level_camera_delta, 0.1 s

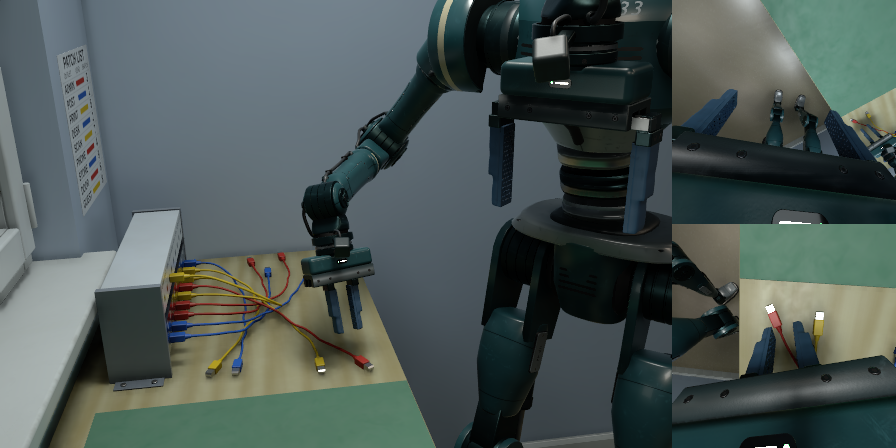R 0 540 1037, 14 94 -31, -91 0 -41, 24. L 191 189 573, 0 100 0, -73 0 68, 110. Base. Camera 615, -1 33 94, 100 4 0

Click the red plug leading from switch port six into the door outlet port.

R516508494500487500500 L500500500 B500500500
